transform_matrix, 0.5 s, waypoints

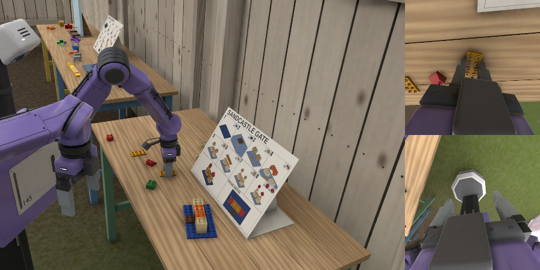R 341 -110 1011, 0 0 -100, 0 -100 0, 94. L 355 430 754, 0 0 -100, 48 -88 0, 31. Base. Camera 779 -699 1551, -22 86 -46, 96 28 6
right matrix: 1.000 0.001 0.001 0.341 0.001 -1.000 0.000 -0.110 0.001 0.000 -1.000 1.011; gripper: 0.094
left matrix: 0.879 0.476 -0.001 0.355 0.476 -0.879 0.001 0.430 -0.001 -0.002 -1.000 0.754; gripper: 0.031
base: 0.000 0.000 0.000

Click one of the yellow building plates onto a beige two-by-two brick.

left matrix: 0.961 0.277 0.000 0.382 0.277 -0.961 0.002 0.417 0.001 -0.002 -1.000 0.768; gripper: 0.021
